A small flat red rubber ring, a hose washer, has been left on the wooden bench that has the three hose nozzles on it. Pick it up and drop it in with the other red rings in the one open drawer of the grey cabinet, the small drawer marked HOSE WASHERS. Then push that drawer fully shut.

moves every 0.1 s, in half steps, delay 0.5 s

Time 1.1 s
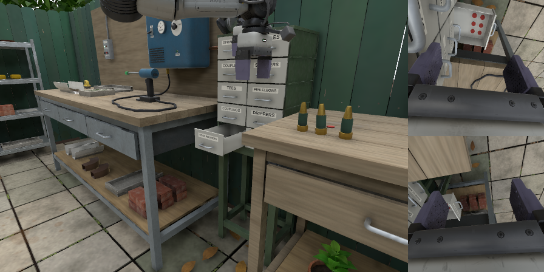C516 R535507414500600500431500428094e456457393 L544488510500600500431500428094e535441591

hold
B500496500
B500485500
B500470500
B500455500
B500444500
B500438500
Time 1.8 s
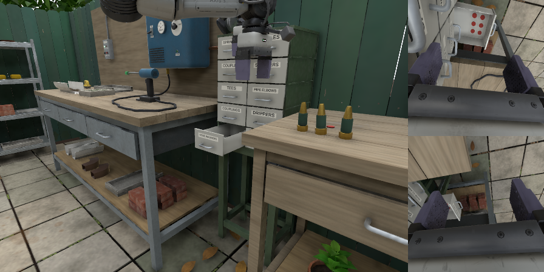C516 R535507414500600500431500428094e456457393 L544488510500600500431500428094e535441591

B500436501
B500440501
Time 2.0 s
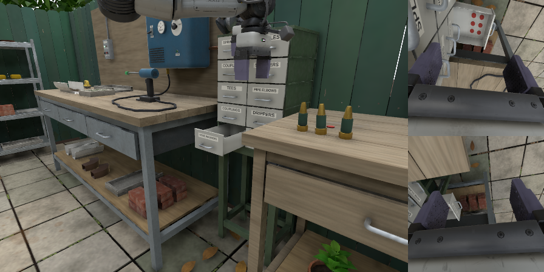C516 R533507413500600500431500428094e455457391 L542488508500600500431500428094e534441590

B500448500
B500459500
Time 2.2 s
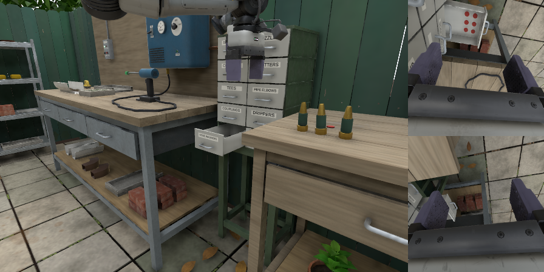C516 R526507405500600500431500428094e449457385 L535488501500600500431500428094e528441584

B500473500
B500488499
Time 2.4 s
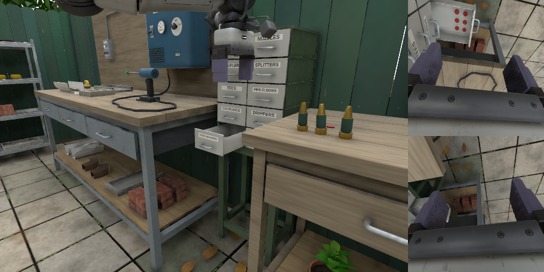C516 R517507395500600500431500428094e440457376 L526488491500600500431500428094e519441575

B500495490
B500492474
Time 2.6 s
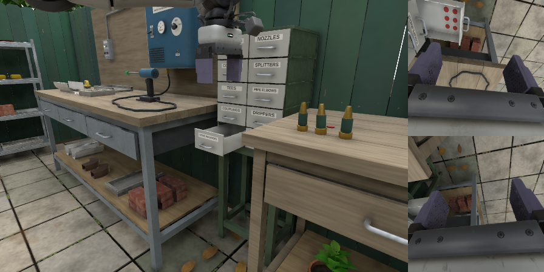C516 R508507386500600500431500428094e431457367 L517488482500600500431500428094e510441566

B500484456
B501477441
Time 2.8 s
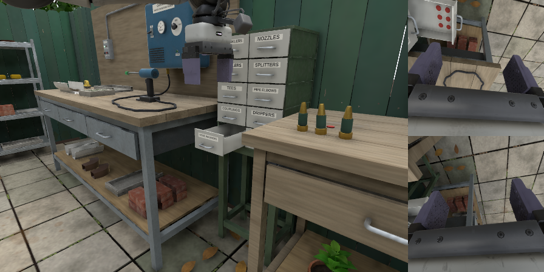C516 R502507380500600500431500428094e425457360 L511488476500600500431500428094e504441559

B502474433
B503473432
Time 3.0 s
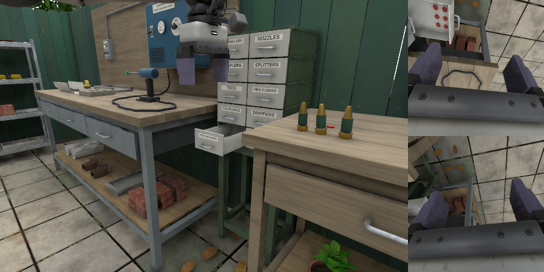C516 R501507379500600500430500428094e422457358 L510488475500600500431500428094e501441556

B503476437
B504480449
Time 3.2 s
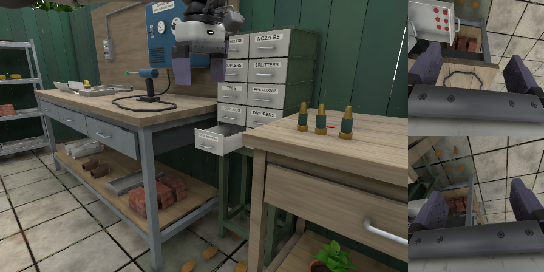C516 R497507375500600500427500431094e419457357 L510488470500600500427500431094e504441553

B504487464
B502494483
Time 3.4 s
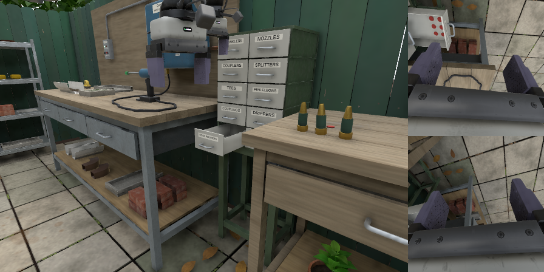C516 R486507364500600500422500438094e408457354 L508488458500600500422500438094e508441543

hold
hold
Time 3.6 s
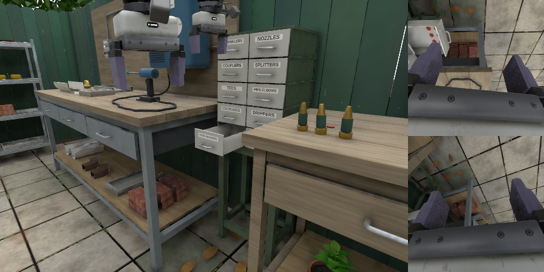C516 R476507356500600500417500444094e395457351 L505488448500600500417500444094e513441529

hold
hold
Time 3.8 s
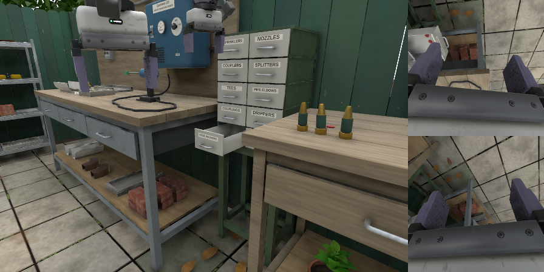C516 R464507346500600500412500452094e384457349 L501488435500600500412500452094e516441517

hold
hold
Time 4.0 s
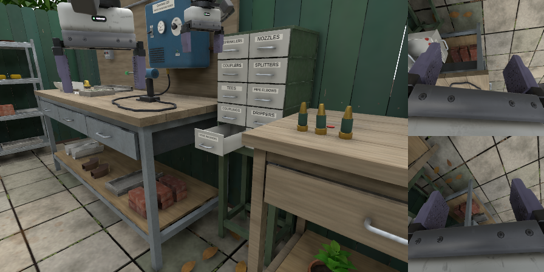C516 R461507344500600500411500454094e380457349 L500488432500600500411500453094e517441512

hold
R500506500e500506500 L500506500e500506500
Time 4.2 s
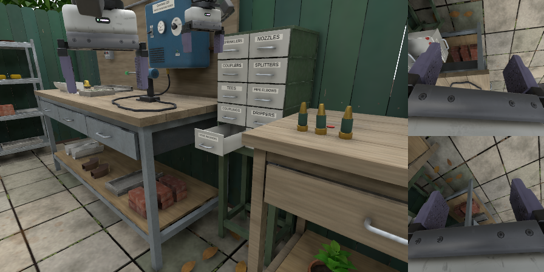C516 R462507345500600500412500453094e380457349 L500488433500600500412500453094e517441513

R500520500e500520500 L500520500e500520500
R500536500e500536500 L500536500e500536500
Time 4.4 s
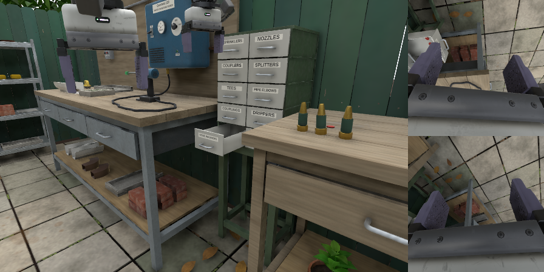C516 R462507345500600500412500453094e380457349 L500488433500600500412500453094e517441513

R498548501e501546502 L500548500e498546501
R500554500e501548502 L500554500e498548501
R500554500e501546502 L500554500e498548501
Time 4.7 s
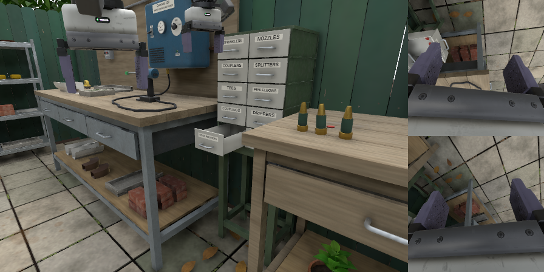C516 R462507345500600500412500453094e380457349 L500488433500600500412500453094e517441513

R500550500e501546502 L500550500e498546501
R500544500e500544500 L500544500e500544500
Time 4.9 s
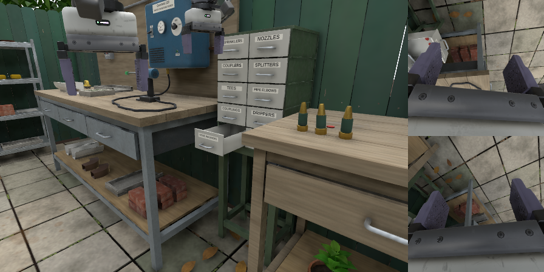C516 R462509345500600500412500453094e380459349 L500490433500600500412500453094e517442513

R500544500e500544500 L500542500e500544500
R500542500e500544500 L500542500e500544500
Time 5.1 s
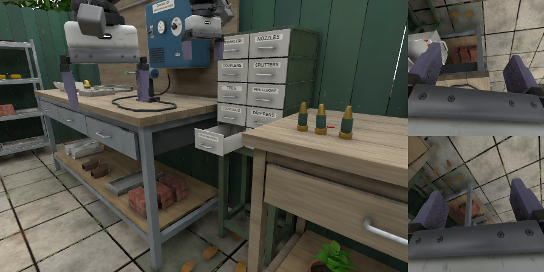C516 R462513345500600500412500453094e380463349 L500494433500600500412500453094e517447513

R500544500e500544500 L500542500e500544500
R500540500e500544500 L500542500e502542499
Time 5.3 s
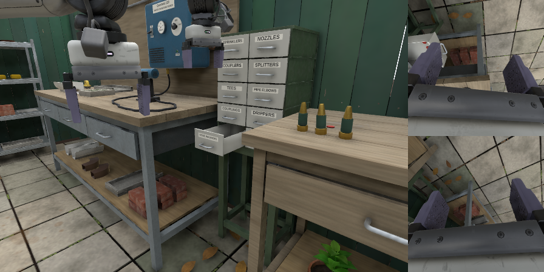C516 R462519345500600500412500453094e380468349 L500500433500600500412500453094e517452513

R500536500e499542498 L500536500e504540500
R500524500e500534496 L500524500e504534500
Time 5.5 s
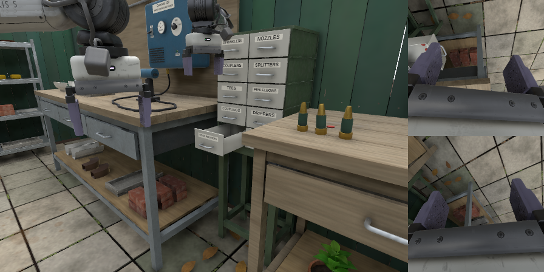C516 R462524345500600500412500453094e380473350 L500505433500600500412500453094e517457513

hold
hold
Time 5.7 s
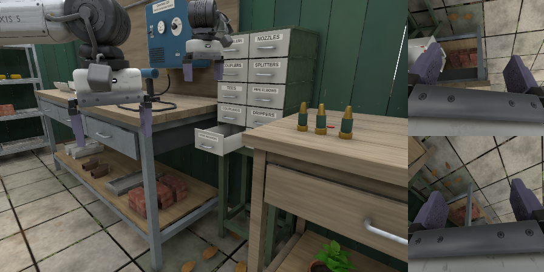C516 R462529345500600500412500453094e380477350 L500509433500600500412500453094e517461513

hold
hold
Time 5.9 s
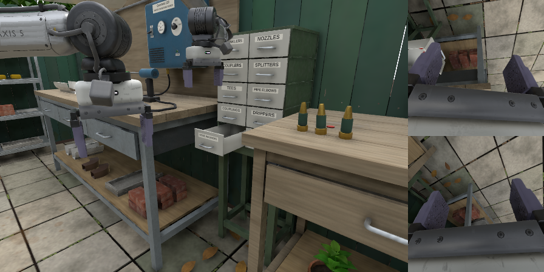C516 R462533345500600500412500453094e380482350 L500514433500600500412500453094e517466513

hold
L534506509500496500460
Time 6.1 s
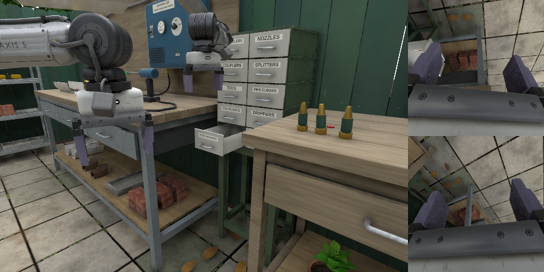C516 R462535345500600500412500453094e380486349 L500516433500600500412500453094e517469513

L570510519500494500460
L599514528500492500460
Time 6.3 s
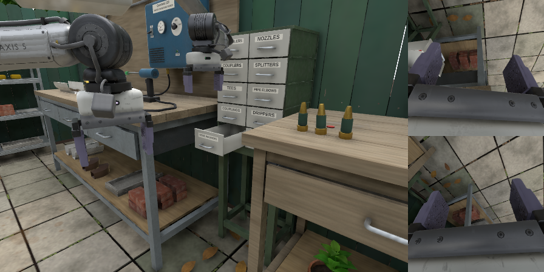C516 R462536345500600500412500453094e380486349 L500517433500600500412500453094e517470513

L608514530500490500500
L612516530500490500460
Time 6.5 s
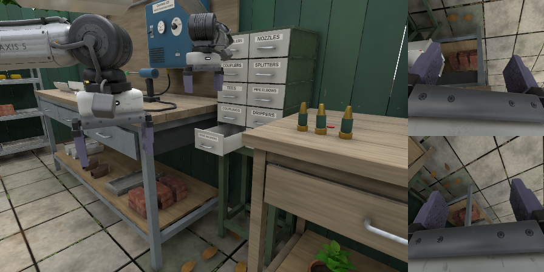C516 R462536345500600500412500453094e380486349 L500517433500600500412500453094e517470513

L612516530500490500464e509468516
L614514529499490498500
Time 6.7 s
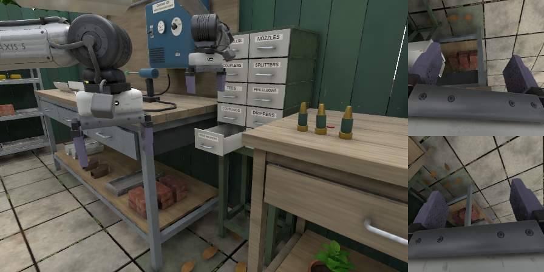C516 R462536345500600500412500453094e380486349 L504518434500600500412500452094e518469514

L612514530501490497500
L612516530502490499500
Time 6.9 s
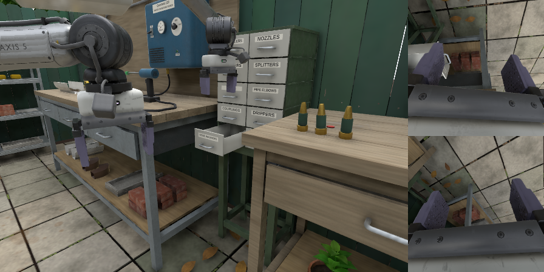C516 R462536345500600500412500453094e380486349 L515519437499600500414499449084e521462517

L613518528500490500500
L614518522499490498500
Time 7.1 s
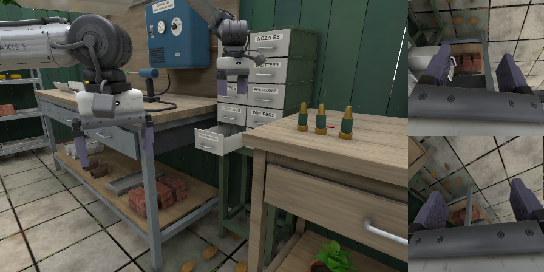C516 R462536345500600500412500453094e380486349 L526521440499600500416499446066e523457519

L614520518501490497500
L616522508502490499500
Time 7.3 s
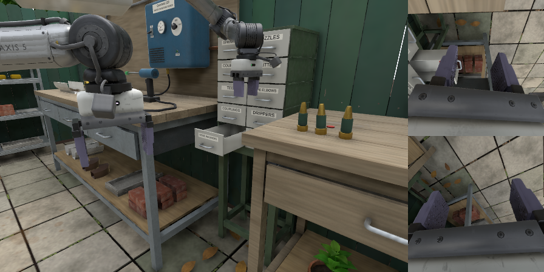C516 R462536345500600500412500453094e380487349 L538522443499600500418499443048e523454520

L616524501500488500500
L613526491499488498500
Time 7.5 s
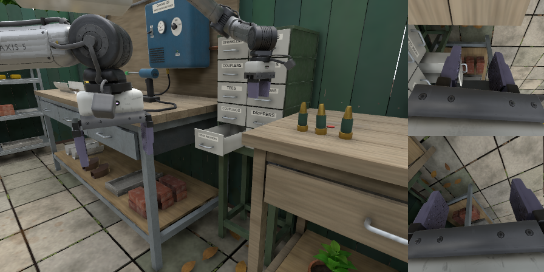C516 R462536345500600500412500453094e380486349 L550524446499600500420499440043e524453520

L610528486499490498500
L607530476502490499500
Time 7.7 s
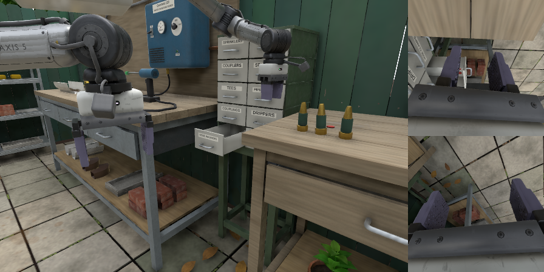C516 R462536345500600500412500453094e380486349 L561526448500600500422500437043e526452518

L605532471502490499500e521554384
L591530467502492499500e517546377
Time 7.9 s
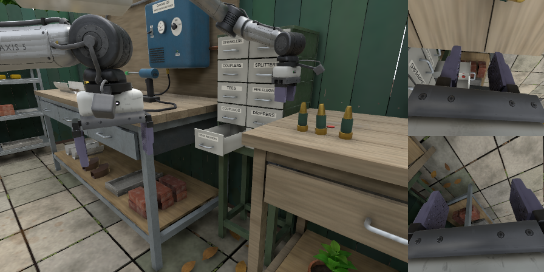C516 R462536345500600500412500453094e380486349 L573528449499600500424500435043e530453514

L573528467500492500500e519526380
L544516476
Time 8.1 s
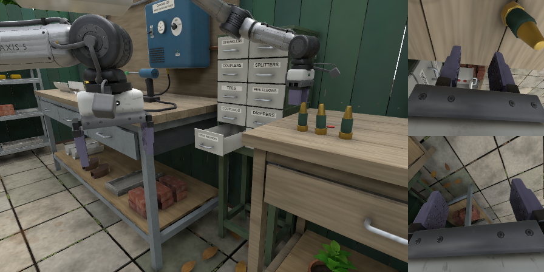C516 R462536345500600500412500453094e380486349 L585531448500600500427499431043e533455507

L518506488
hold
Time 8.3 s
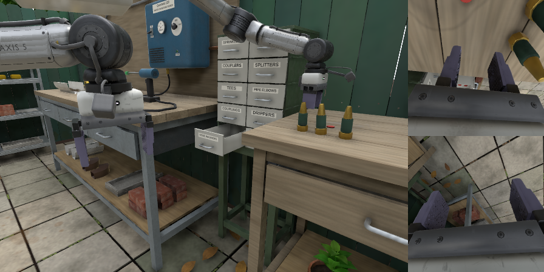C516 R462536345500600500412500453094e380486349 L596534446499600500430499429043e536460498

hold
hold
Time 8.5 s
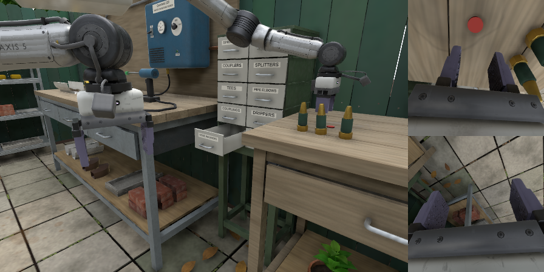C516 R462536345500600500412500453094e380486349 L605537443499600500432499427043e538465485

hold
L499524498
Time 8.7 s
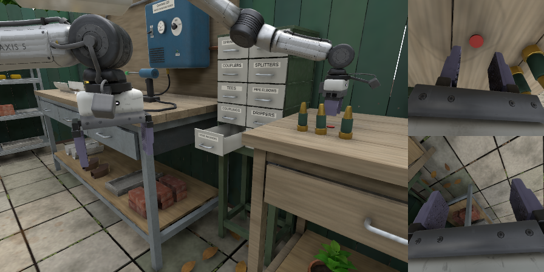C516 R462536345500600500412500453094e380486349 L609538440499600499433499425043e540466475

L500544496501500497500
L498548492
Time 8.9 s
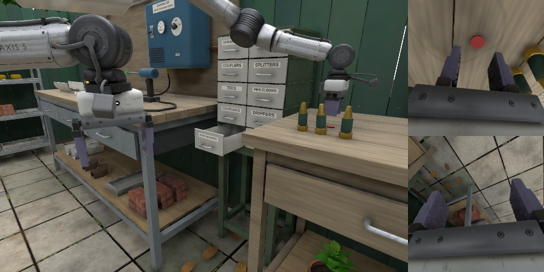C516 R462536345500600500412500453094e380486349 L609538441499600500433499426043e540466475

L500536496
L502526499
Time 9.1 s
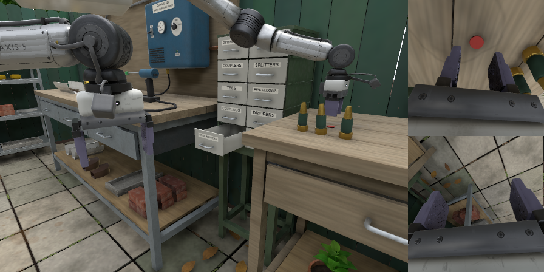C516 R462536345500600500412500453094e380486349 L609538440499600500433499426043e540466475

L502520499
L500512500
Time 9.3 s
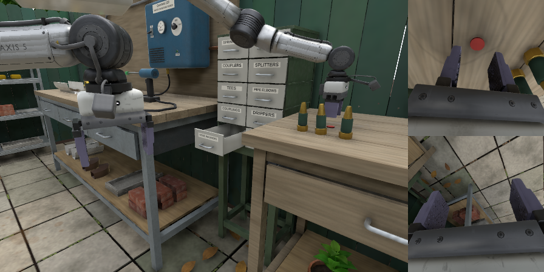C516 R462536345500600500412500453094e380486349 L609541441499600500433500426043e540466474

hold
hold
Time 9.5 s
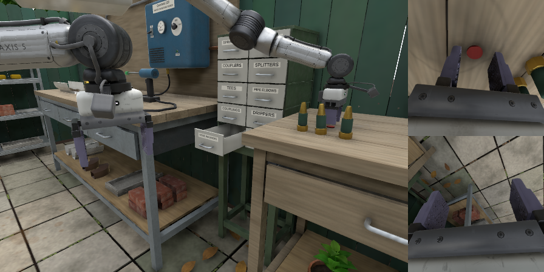C516 R462536345500600500412500453094e380486349 L609546440500600500433500426043e539468470

L500500500500500500472
hold
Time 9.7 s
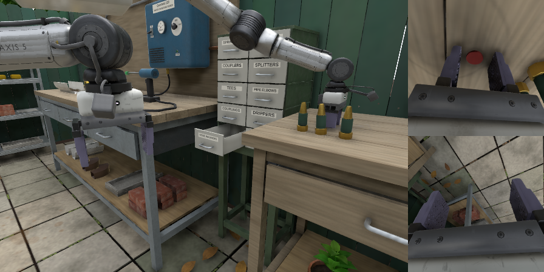C516 R462536345500600500412500453094e380486349 L609548440501600500433500426043e539469467

hold
hold
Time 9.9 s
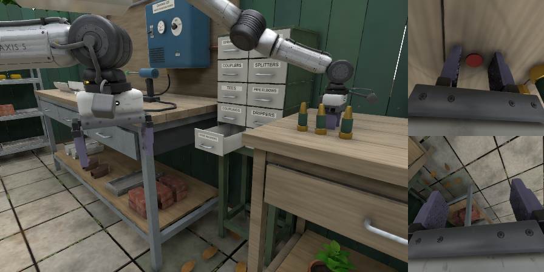C516 R462536345500600500412500453094e380486349 L609549440501600500433501426043e539469465

hold
hold
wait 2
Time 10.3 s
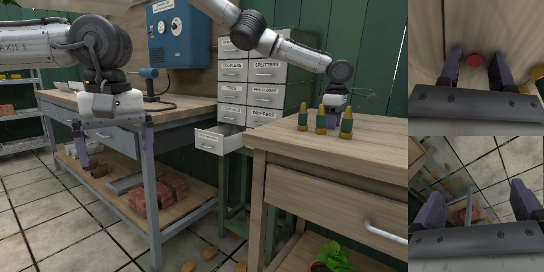C516 R462536345500600500412500453094e380486349 L609549440501600500433500426043e539469465

hold
hold
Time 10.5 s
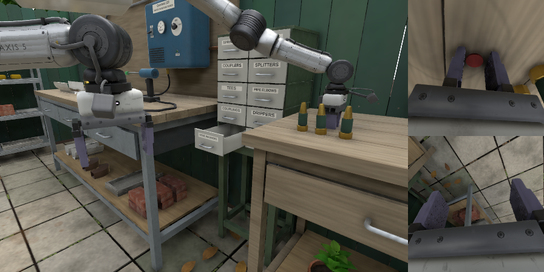C516 R462536345500600500412500453094e380486349 L609549440501600500433500426032e539469465

L493468504500498500500
L481436508500492500500
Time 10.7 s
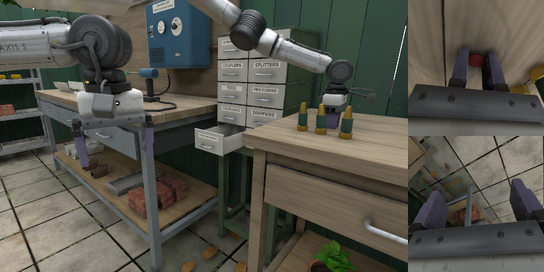C516 R462536345500600500412500453094e380486349 L609549439501600500433500426024e539469465

L458428518500482500500
L433442523498474501500
L410452526499468503500
L401458531499464503500
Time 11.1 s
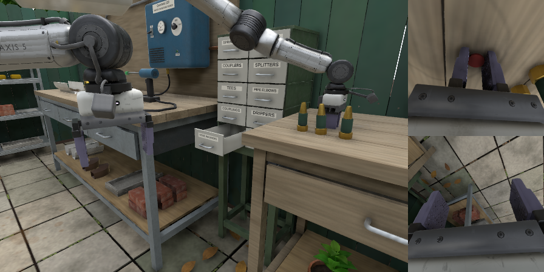C516 R462536345500600500412500453094e380486349 L609549439500600500433500426023e539469465

L398464535501460502500
L399472541500458500500
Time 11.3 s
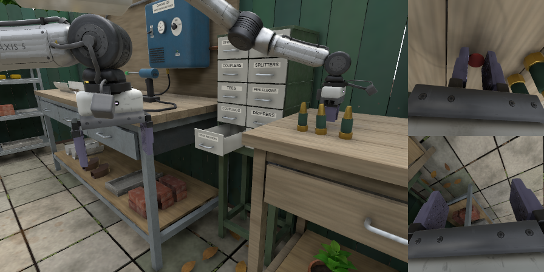C516 R462536345500600500412500453094e380486349 L608543440501600500435501424023e538468474

L402484546498458501500
L406496553499460503500
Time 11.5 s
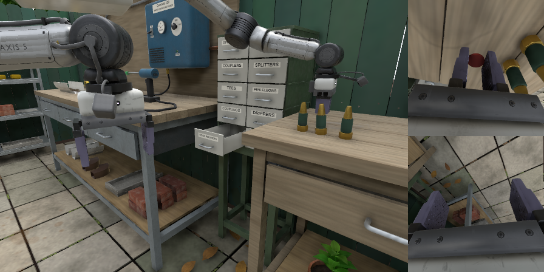C516 R462536345500600500412500453094e380486349 L601537442501600500442501419023e536466487

L413510561501460502500
L420520566500460500500
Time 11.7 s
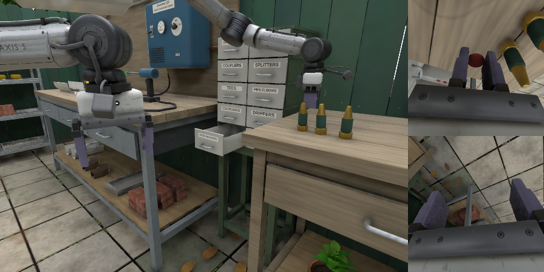C516 R462536345500600500412500453094e380486349 L589532446501600500455501411023e533463498

L425534572500458500500
L430542577500460500500
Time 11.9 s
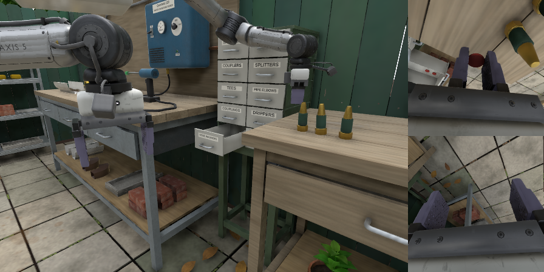C516 R462536345500600500412500453094e380486349 L581529449501600500465501406023e529461508

L433548577500460500500
L434548579500460500500
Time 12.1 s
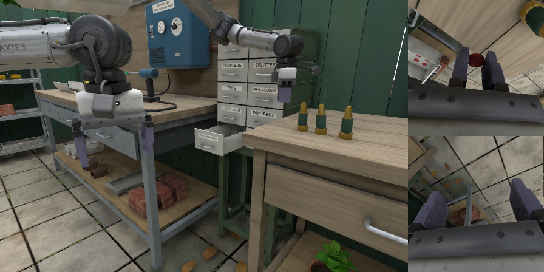C516 R462536345500600500412500453094e380486349 L570529456500600500482500402023e523460516

L434550579501460502500
L435548578501460502500
